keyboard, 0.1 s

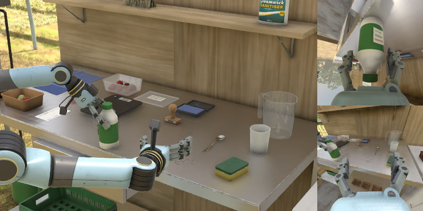R 18 615 1259, 29 9 95, 96 -1 -29, 104. L -180 695 1583, 64 77 0, 0 0 100, 86. Camera 791, 0 37 93, 100 1 0

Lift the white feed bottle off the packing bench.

L> d1 f2
